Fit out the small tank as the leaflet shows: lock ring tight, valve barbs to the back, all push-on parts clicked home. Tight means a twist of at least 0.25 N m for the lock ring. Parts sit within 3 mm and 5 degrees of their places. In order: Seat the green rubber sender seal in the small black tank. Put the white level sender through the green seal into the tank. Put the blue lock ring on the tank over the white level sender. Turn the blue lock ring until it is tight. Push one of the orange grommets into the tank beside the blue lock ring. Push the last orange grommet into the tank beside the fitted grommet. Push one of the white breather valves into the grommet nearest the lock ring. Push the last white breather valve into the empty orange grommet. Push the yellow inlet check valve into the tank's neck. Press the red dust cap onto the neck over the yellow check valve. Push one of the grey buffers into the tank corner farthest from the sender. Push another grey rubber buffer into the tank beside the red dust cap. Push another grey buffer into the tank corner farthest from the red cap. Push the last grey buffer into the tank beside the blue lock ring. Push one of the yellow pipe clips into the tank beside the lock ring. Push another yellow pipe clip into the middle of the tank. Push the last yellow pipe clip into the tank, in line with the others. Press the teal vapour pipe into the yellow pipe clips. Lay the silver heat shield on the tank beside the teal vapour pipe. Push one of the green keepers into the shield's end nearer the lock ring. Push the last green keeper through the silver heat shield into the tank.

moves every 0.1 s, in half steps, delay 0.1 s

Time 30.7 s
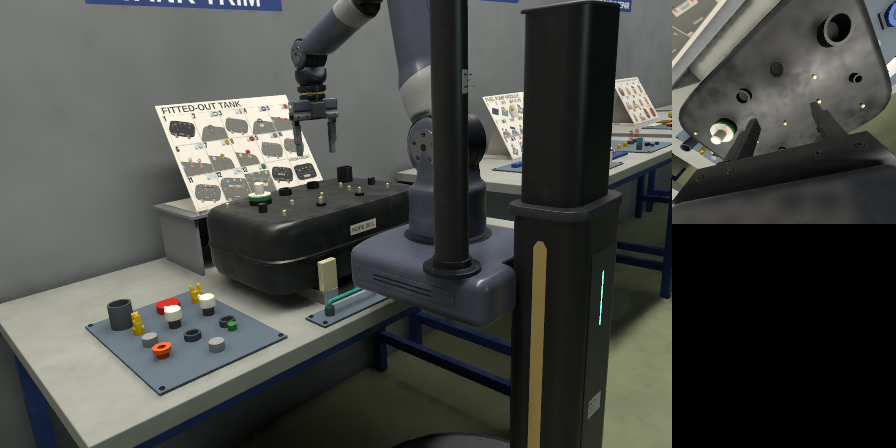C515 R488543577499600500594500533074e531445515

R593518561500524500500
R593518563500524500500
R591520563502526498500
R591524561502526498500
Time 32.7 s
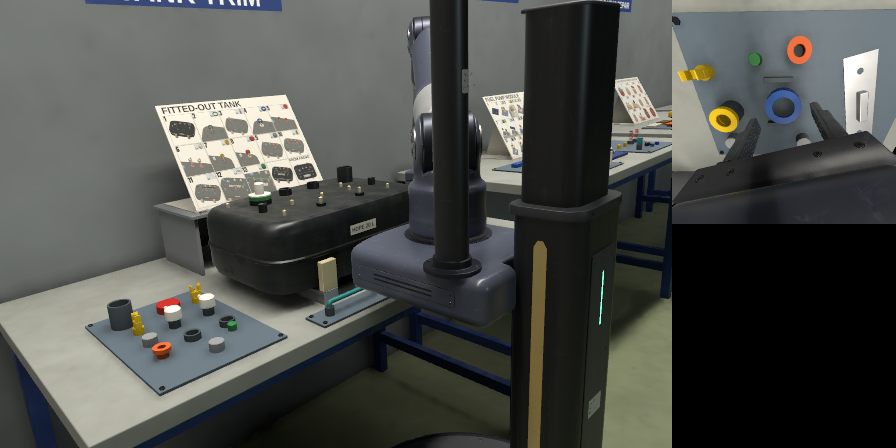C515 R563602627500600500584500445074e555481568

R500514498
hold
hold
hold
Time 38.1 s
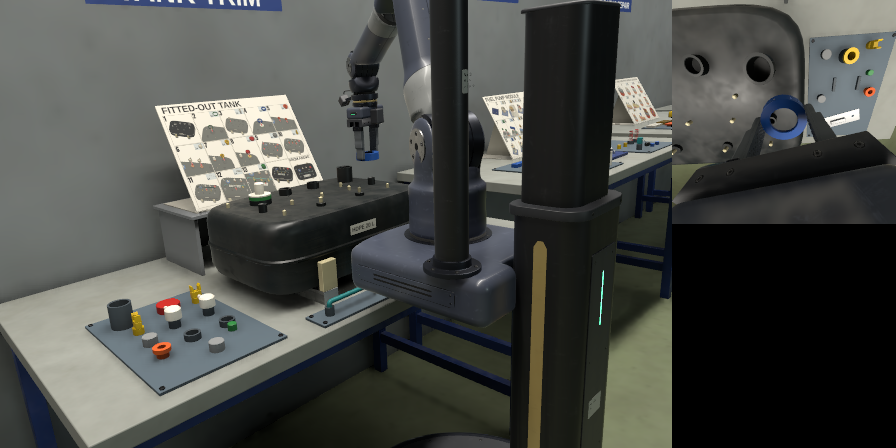C515 R518550597500600501555499583058e537448526

R447480461500464500500
R445482463498464500500
R445482463498462502500
R445484463500462502500
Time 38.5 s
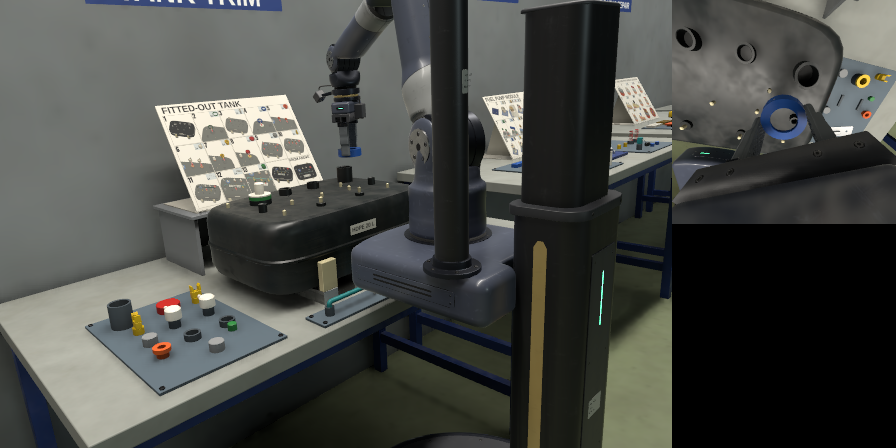C515 R505546589501600501530499595058e535446520

R445484461500464500500
R445486463500464500500
R445486463500464502500
R447486463500464502500
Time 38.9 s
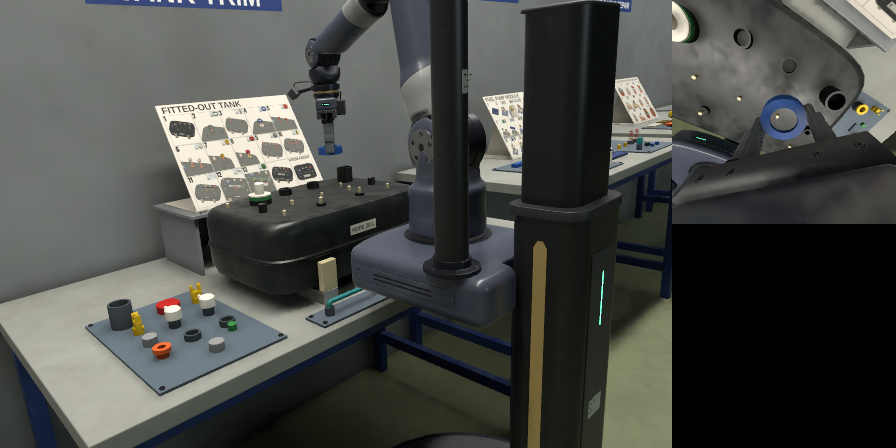C515 R493542580500600501502499600058e533445516

R445488461498462500500
R443490461498462500500
R443490463500462500500
R447492463500464502500
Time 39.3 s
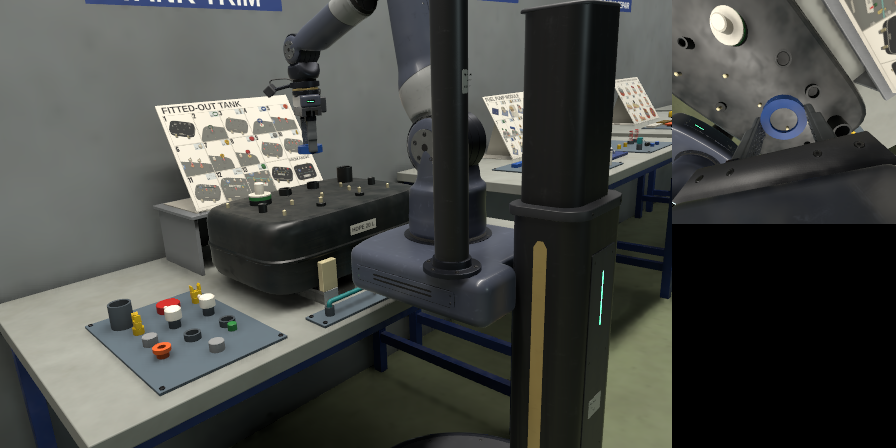C515 R482540573500600501477499597058e530445513

R445494461500464502500
R445498461500464500500
R445502461500462500500
R445506463498462500500
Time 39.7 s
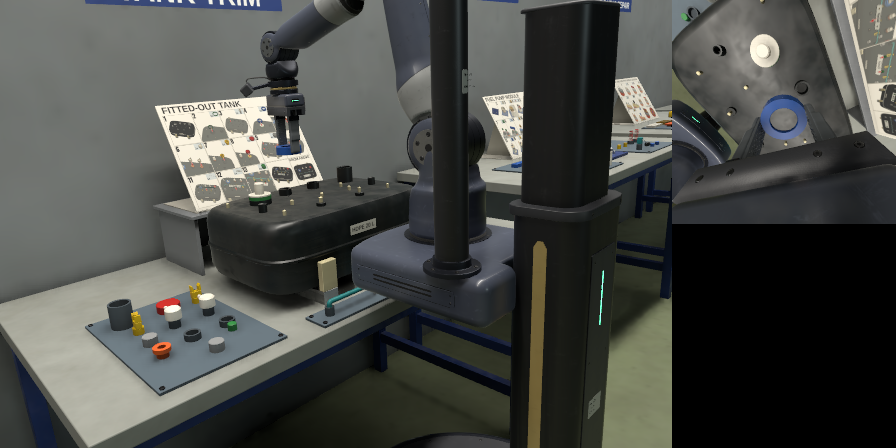C515 R468539564500600501448499586058e526445512

R445510463498464502500
R450522465500464502500
R456532469500464502500
R468546476500464500500
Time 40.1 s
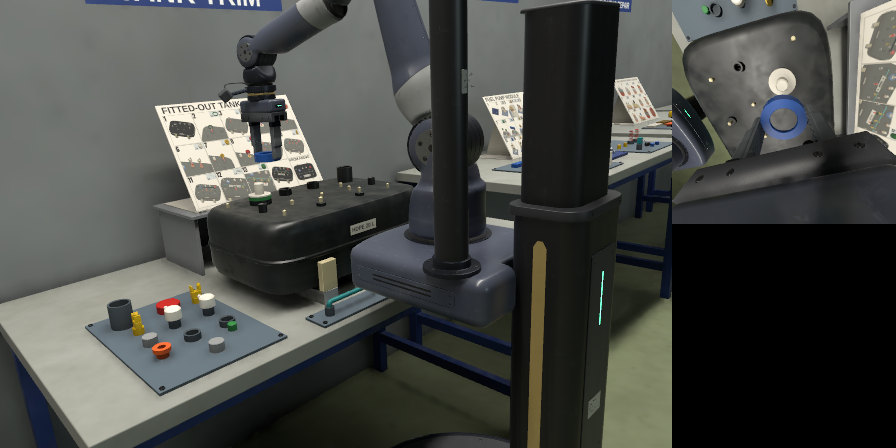C515 R456542556499600501427499568058e519447512

R480556486500468500500
R492554494500482500500
R500542498500494502500
R504524500
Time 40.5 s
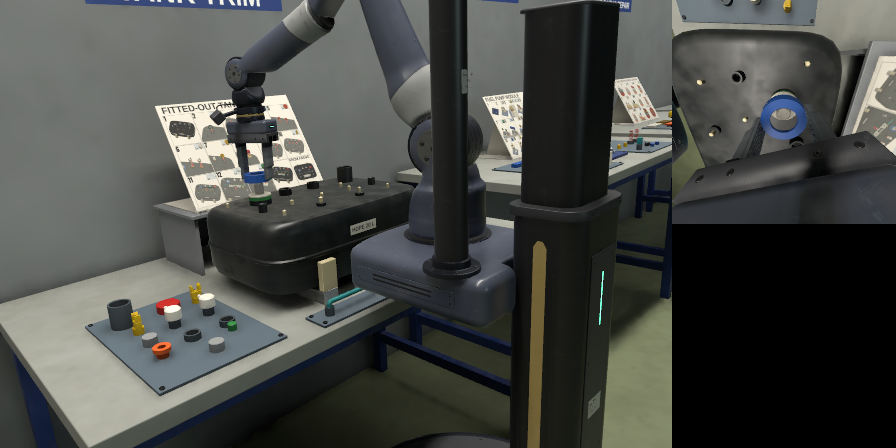C515 R451553553500600501414500550058e512450514

hold
R502498500
hold
hold
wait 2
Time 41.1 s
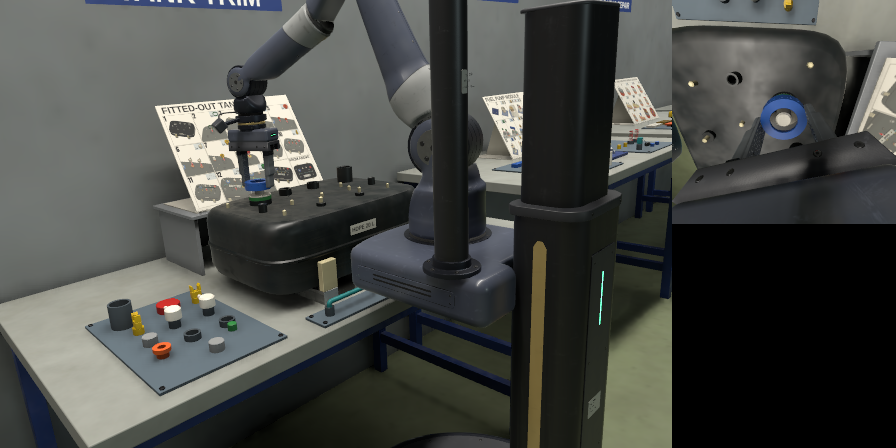C515 R451556552499600501413499550058e511451514

R504498502
hold
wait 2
R502508500
R504516500
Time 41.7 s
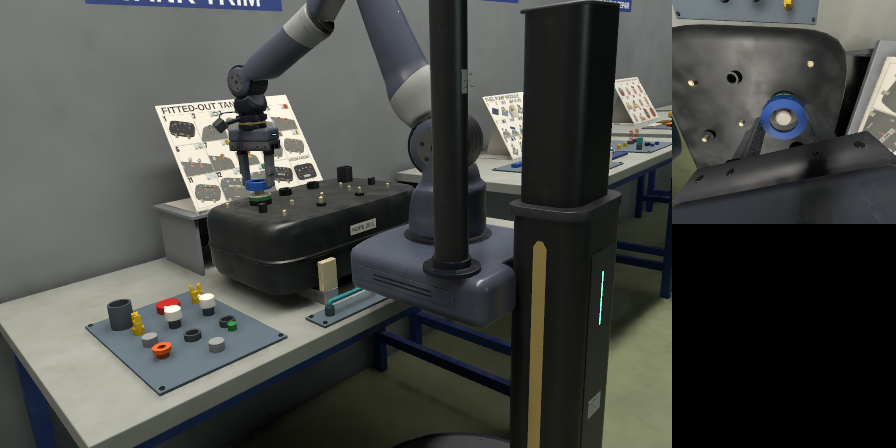C515 R451556553499600501413499550058e512451514

R504518500
R502518500
R502518500
R502514500
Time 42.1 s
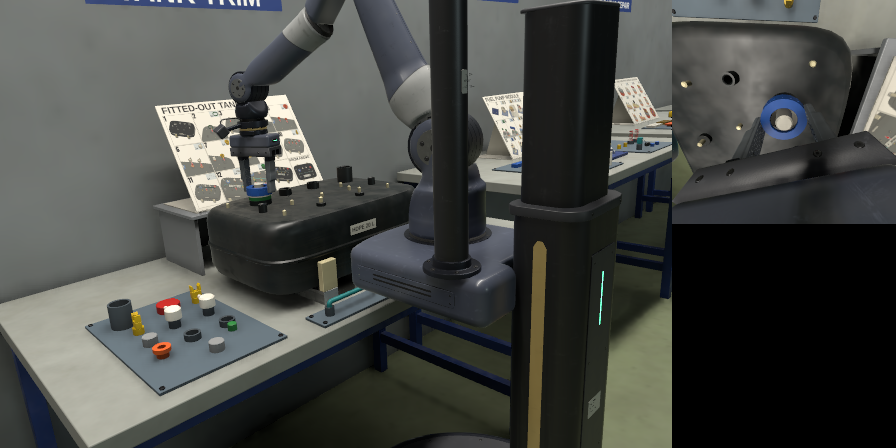C515 R451560553499600501413499550058e510452516

R502508500
hold
hold
R502506498500542500500
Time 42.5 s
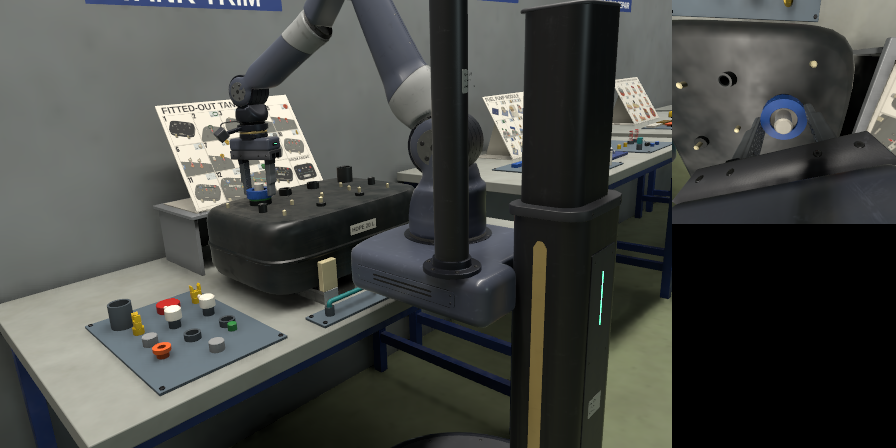C515 R451561553499600501413499550058e509452516

R502506498500584500500
R502506498500600500500
R502506500500602500500
R502506500500602500500
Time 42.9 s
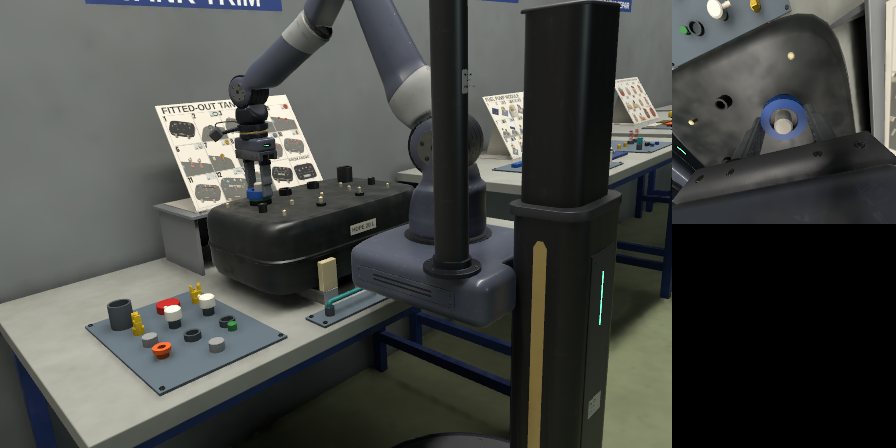C515 R451561553499600501448499585058e509452516

R502506500500602500500
R502504500500604500500
R502504500500602500500
R502504500500604500500
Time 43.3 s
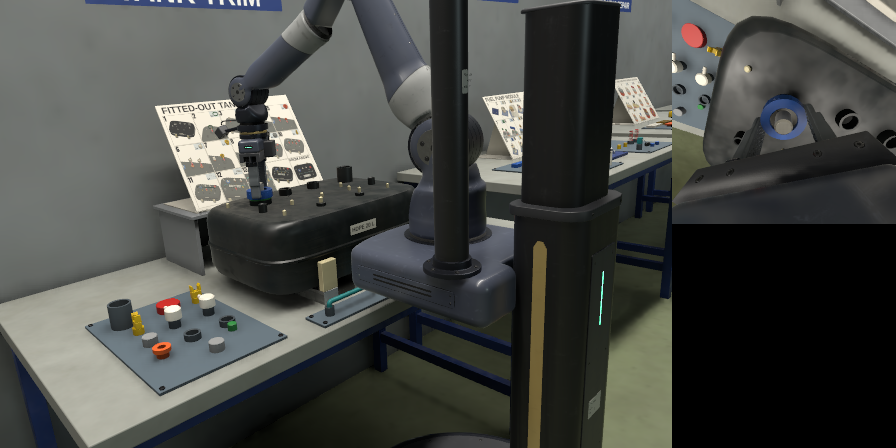C515 R451561553500600501520499598058e509452516

R502504500500604500500
R502504500500602500500
R502504500500602500500
R502504502500602502500
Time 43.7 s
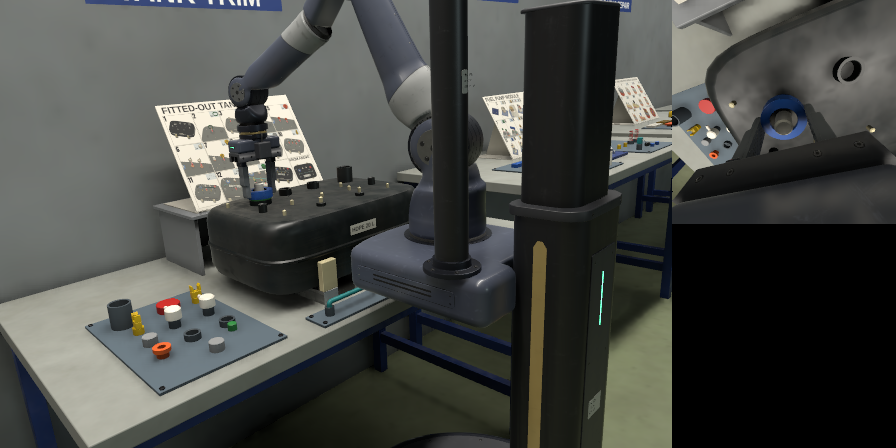C515 R451561553500600501583500556058e509452516

R502504502500604502500
R504504502500604500500
R504504502500602502500
R504504502500602502500
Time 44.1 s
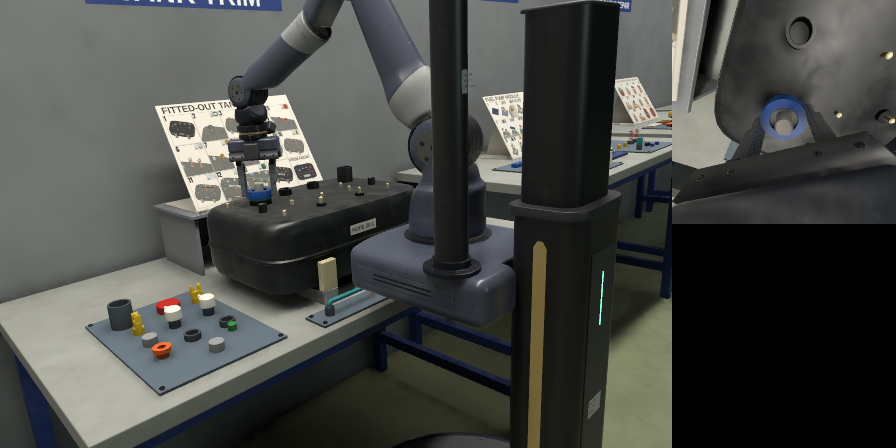C515 R451561553500600501599500484058e509453516

R504502502500604500500
R504502502500604500500
R504502500500602500500
R504502500500604500500
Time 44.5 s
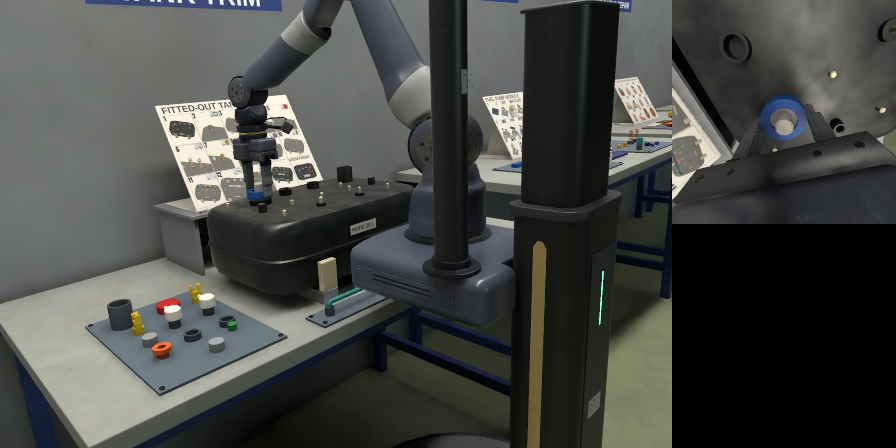C515 R451562553500600500560501420058e509453516

R504502500500598500515
R504502500500562500500
R504500500502522500500
hold
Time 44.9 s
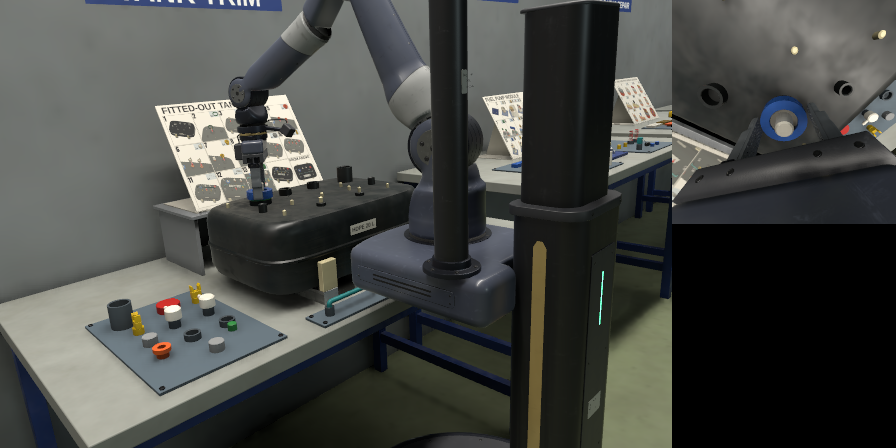C515 R451562553500600500503500400066e509453516

R502498500500494500500
R502498502500456500500
R502500502500416500500
R500500500500398500500
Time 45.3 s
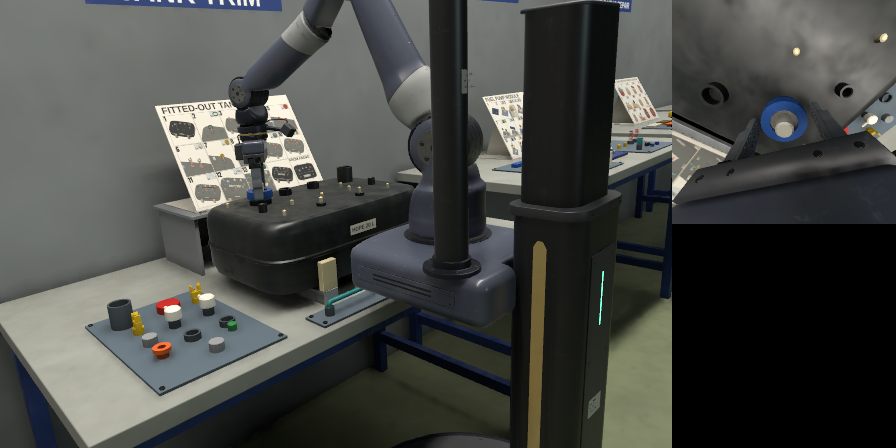C515 R452562553500600501513501401073e509453516

R500498500500394500500
R502498500500392500500
R502498500500394500500
R502500500500396500500
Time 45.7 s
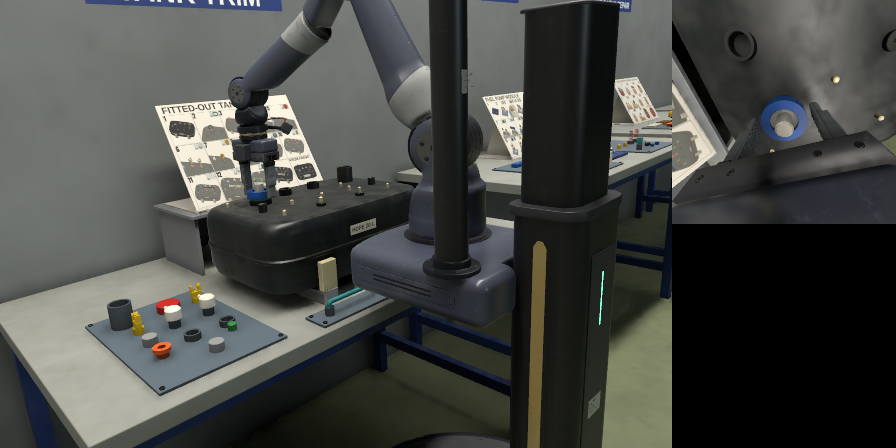C515 R451562553500600501573501431073e509453516

R502498500500394500500
R502498500500394500500
R502498500500392500500
R502500500500396500500
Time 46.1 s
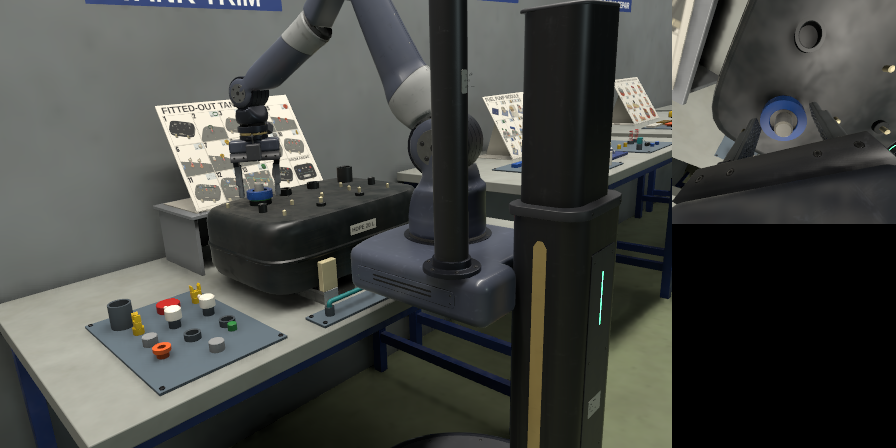C515 R451562553499600501599501514073e509452516

R502500500500396498500
R502500500500394498500
R502498498500394500500
R502498500500392500500
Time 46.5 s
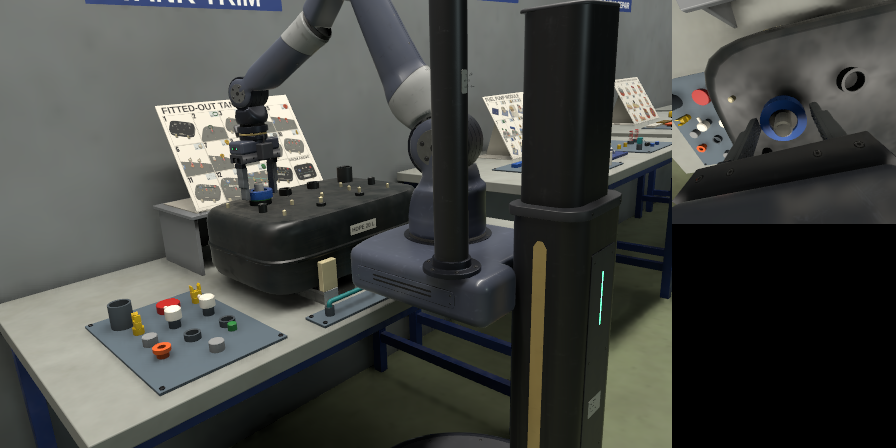C515 R451562553500600501560499580073e509453516

R502498500500394500500
R502500500500394500500
R502500500500392500500
R502498500500392500500
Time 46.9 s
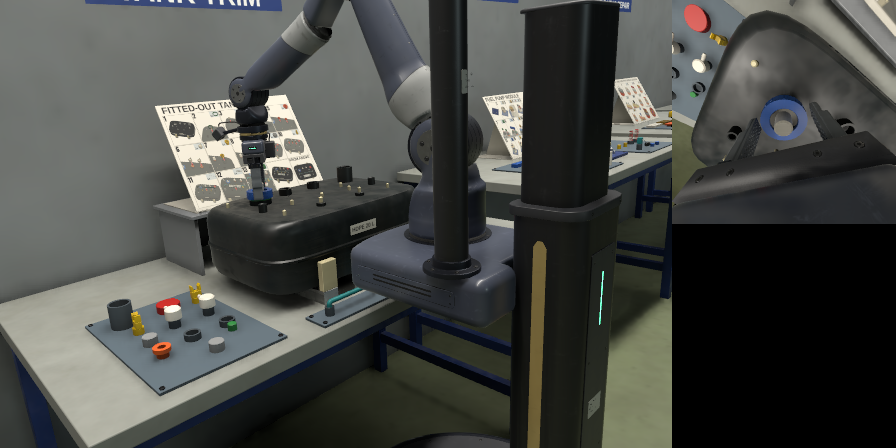C515 R451562553499600501486499599073e509453516

R502498500500394500500
R502498500500394500500
R502500500500402500500
R502500500500438500500
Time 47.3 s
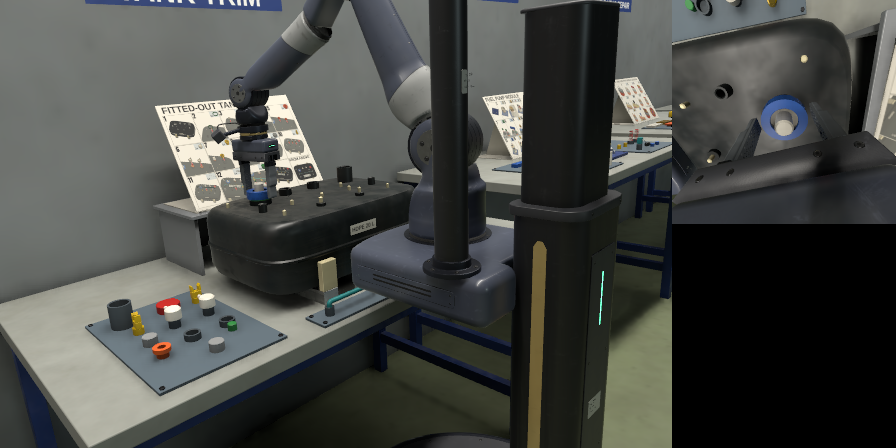C515 R451562553499600501425499566073e509453516

R502500500500478500500
R502498500
R502498500500500500460
R502498500500500500460
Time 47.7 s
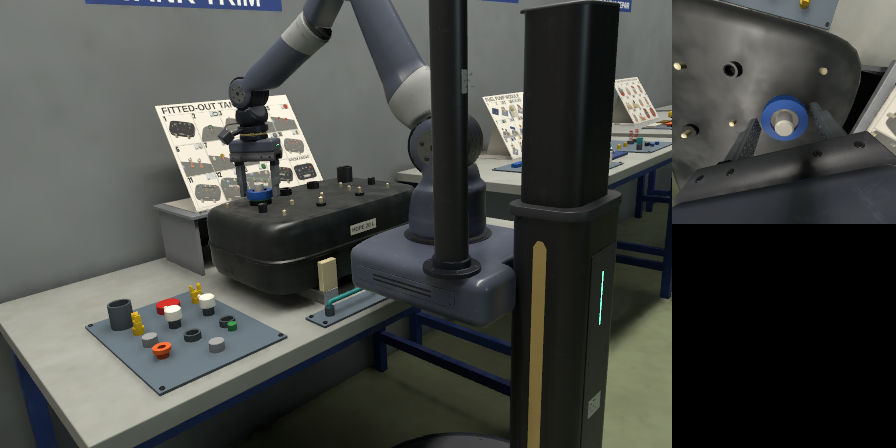C515 R451562553500600500406500534073e509453516

R502500500500500500460
R502500500500502500460
R504500500500502500490
R504500500500500500490
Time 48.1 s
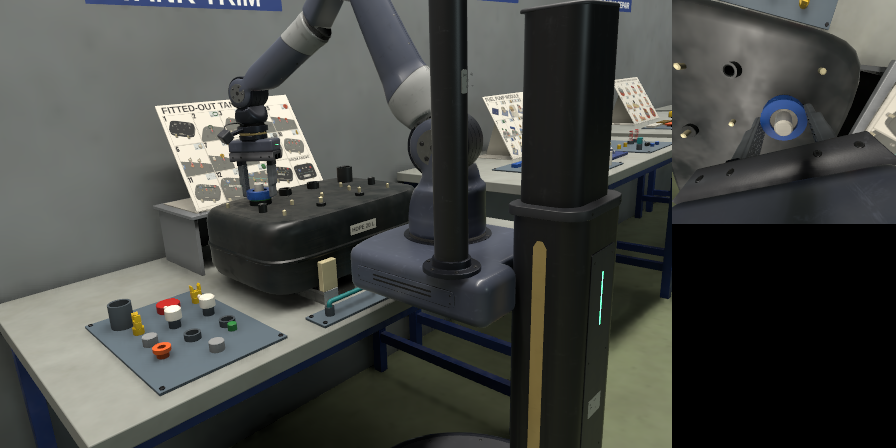C515 R451562553500600500406500534058e509453516

R504500500500502500490
R504502500500516500500
R504502500500534500500
R504504500500564500500
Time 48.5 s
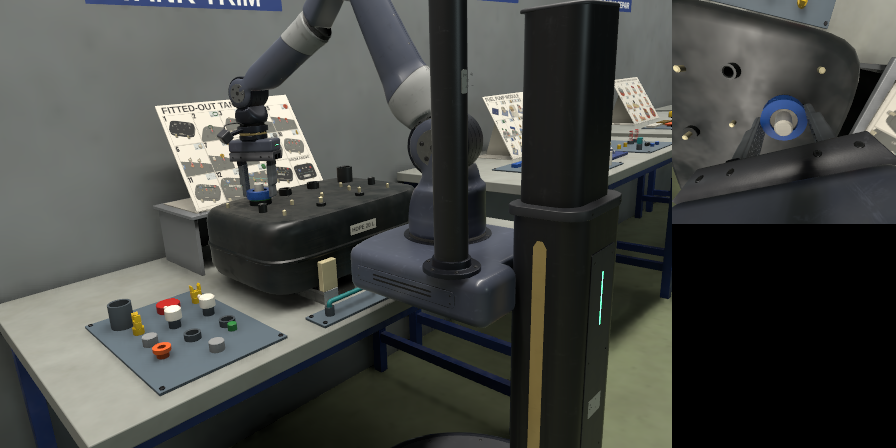C515 R451562553500600500408499538057e509453516

R502504500500590500500
R502504500500602500500
R502502500500602500500
R502502500500602500500
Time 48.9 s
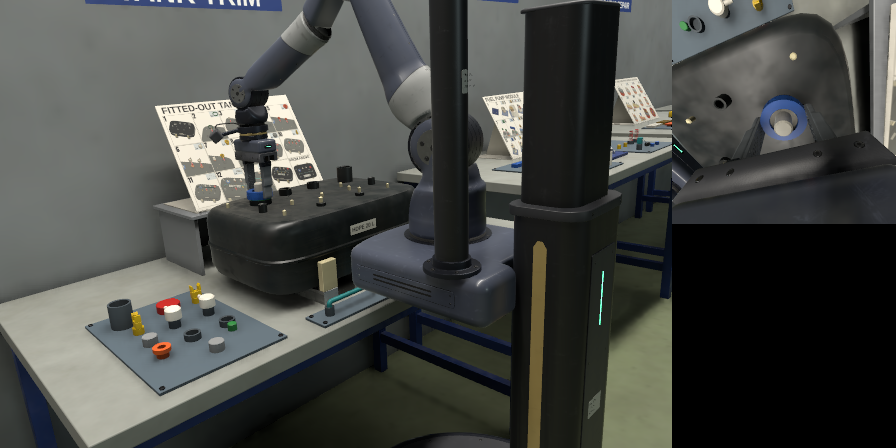C515 R451562553500600500445499583057e509453516

R502502500500604500500
R502502500500606500500
R502502500500606500500
R502502500500606500500
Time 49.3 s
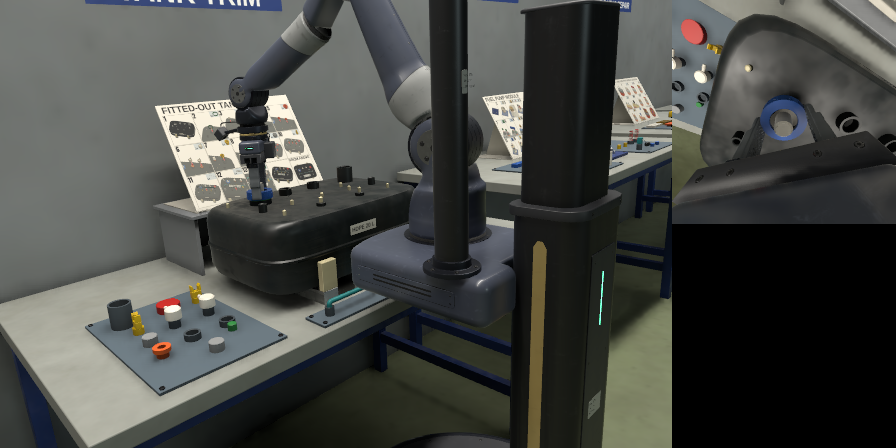C515 R451562553500600500518500598057e509453516

R502502500500602500500
R502502500500604500500
R502502500500604500500
R504502500500606500500
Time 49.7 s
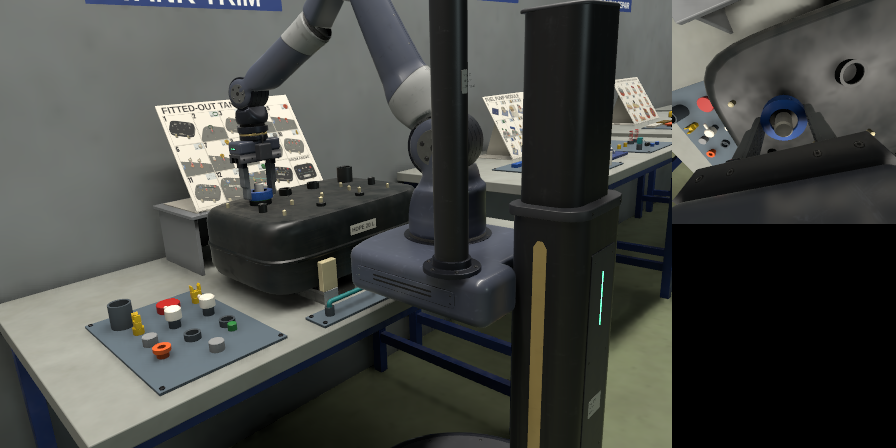C515 R451562553499600500575500566057e509453516

R504502500500604500500
R504500502500604500500
R504500502500604500500
R504500500500604500500
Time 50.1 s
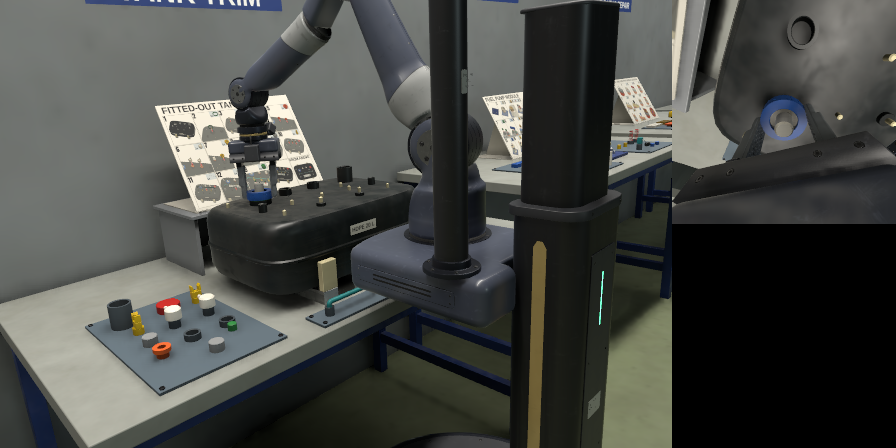C515 R451562553499600501599501485057e509453516

R504500500500604500500
R504500500500606500500
R504500500500604500500
R504500500500604500500
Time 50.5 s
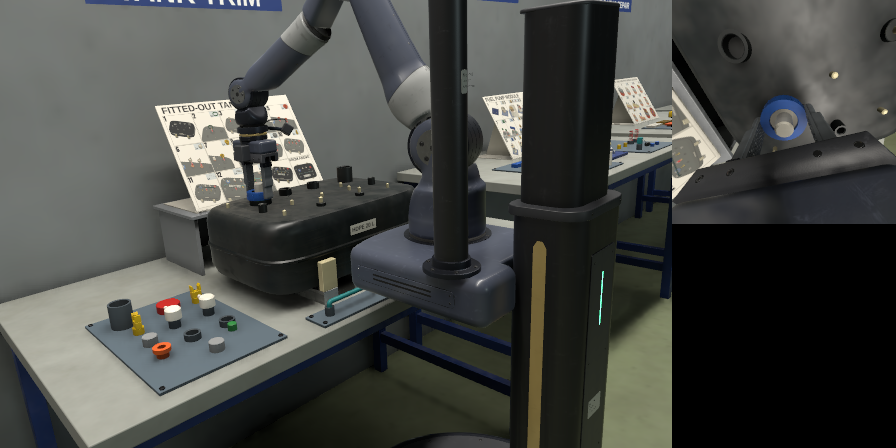C515 R451562553499600501560501420057e509453516

R504500500500596500500
R504500500500560500500
R504500500500524500500
hold
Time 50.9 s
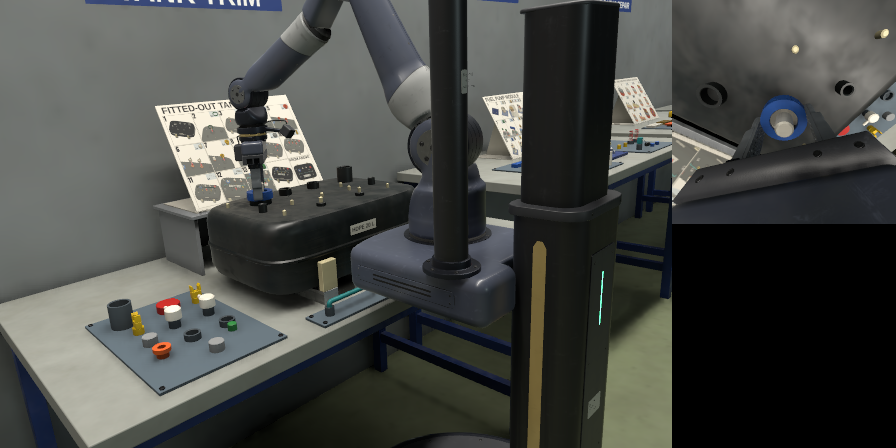C515 R451562553500600501504501400057e509453516

hold
R504500500500500500515
hold
hold
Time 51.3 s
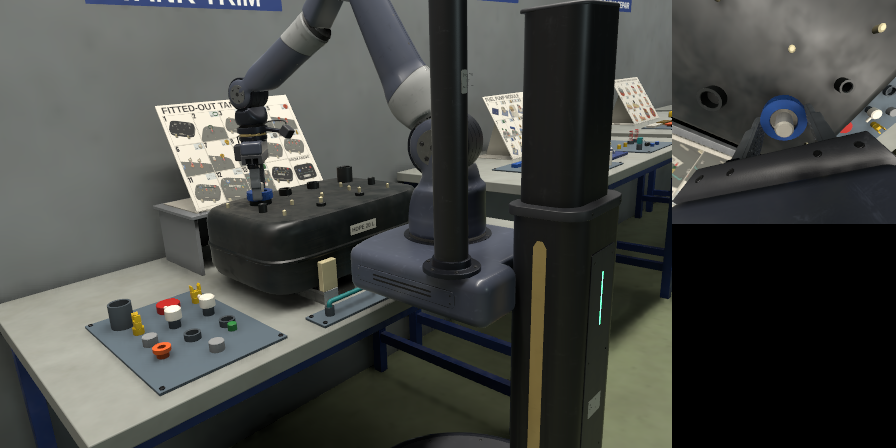C515 R451562553500600501499501400058e509453516

R502498500
R502498500500492500500
R502498500500456500500
R502498500500416500500
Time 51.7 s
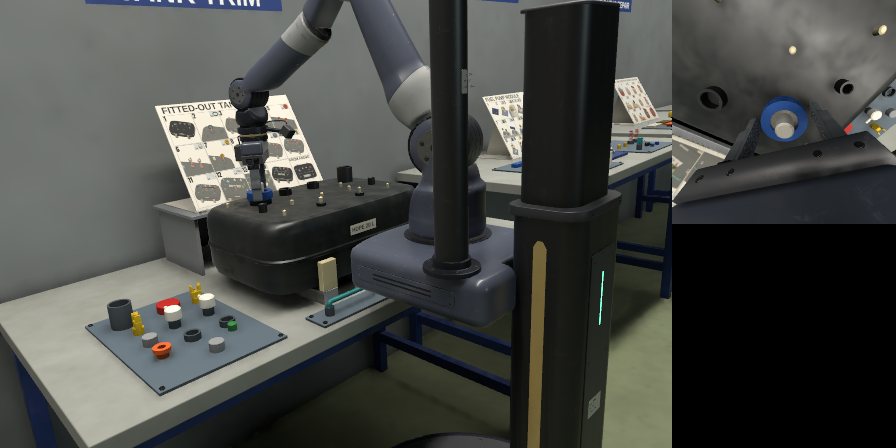C515 R451563553500600501501501400072e509453516

R502498500500398500500
R502498500500394500500
R502500500500394500500
R502500500500392500500
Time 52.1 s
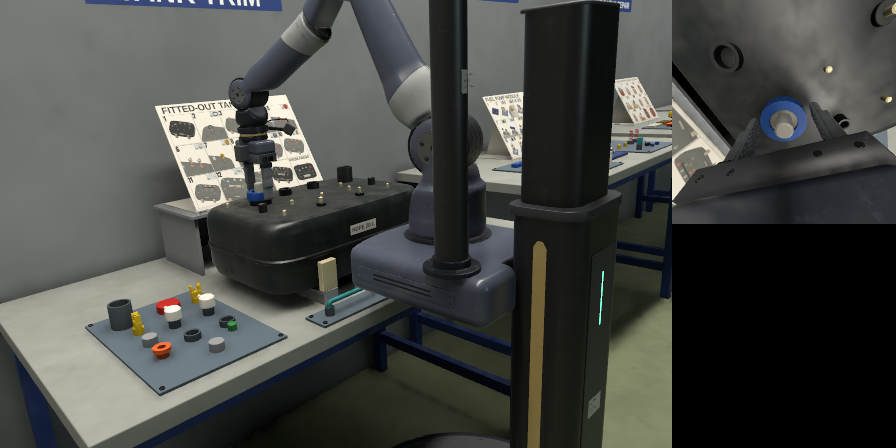C515 R451562553500600501565501424072e509453516

R502500500500392500500
R502498500500394500500
R502498500500394500500
R502498500500396500500
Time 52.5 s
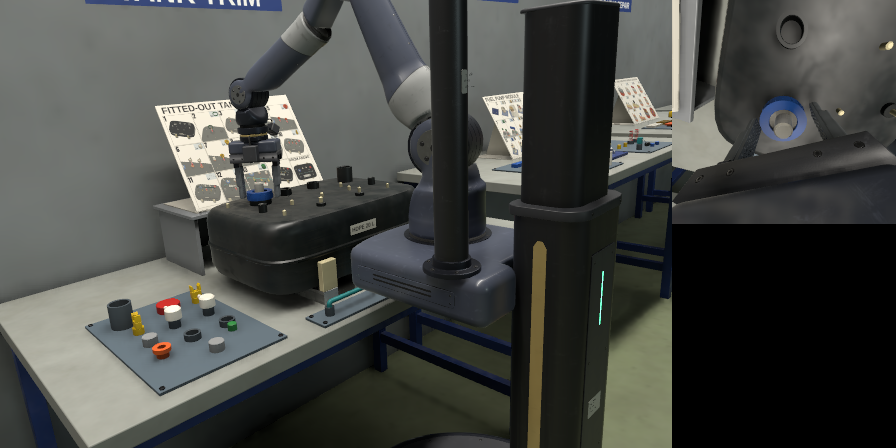C515 R451563553500600501599501484072e509453516

R502498500500394500500
R502500500500394500500
R502500500500396500500
R502498500500394500500
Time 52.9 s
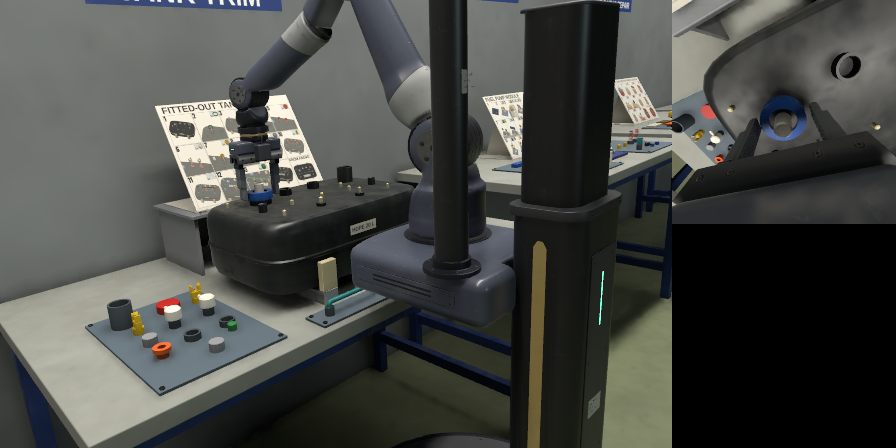C515 R451562553499600501575500566072e509453516

R502498500500392500500
R502498500500394500500
R502500500500396500500
R502500500500396500500
